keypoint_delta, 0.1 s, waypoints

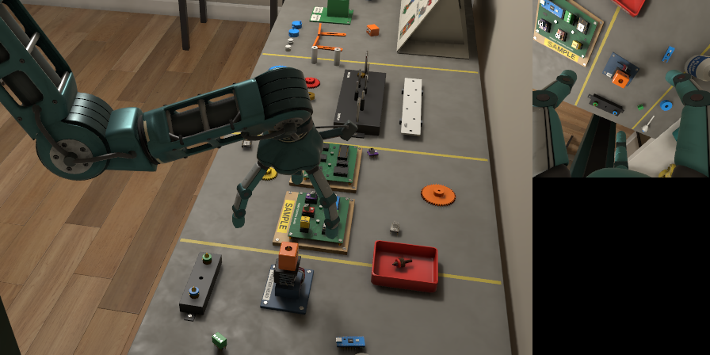R 33 656 788, 0 100 0, -19 0 -98, 142, tips 0 -79 153, 68 39 153, -70 40 153. Base. Camera 839, 0 61 80, 100 0 0

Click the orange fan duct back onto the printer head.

R501488500499501506497499494t500494500i504502500m497502500 B500500500
